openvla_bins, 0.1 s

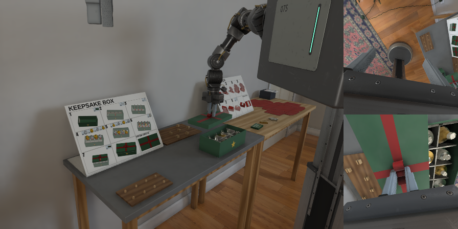R 221 -3 1324, -3 95 31, 76 22 -61, 20. L -125 -172 426, -3 95 31, -8 -31 95, 110. Base. Camera 546, 3 -95 -31

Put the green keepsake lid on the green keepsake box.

128 129 126 128 132 130 0 128 128 128 128 128 128 255 128 128 128
